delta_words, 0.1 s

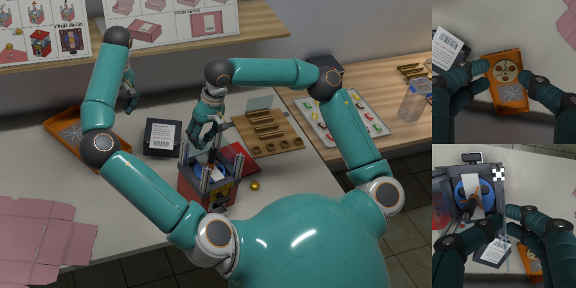R 83 1027 1032, -8 100 -4, -84 -9 -53, 0, tips 0 -7 145, 12 7 146, -12 8 146. L -153 1026 1129, 0 100 0, -84 0 -55, 31, tips 0 25 145, 12 -24 147, -12 -24 146. Base. Camera 1318, 8 70 70, 99 -12 0

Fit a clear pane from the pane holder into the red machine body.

R down 2t500514492i500489495m500489495 L right 0 open 1t500500500i500500500m500500500 B500500500
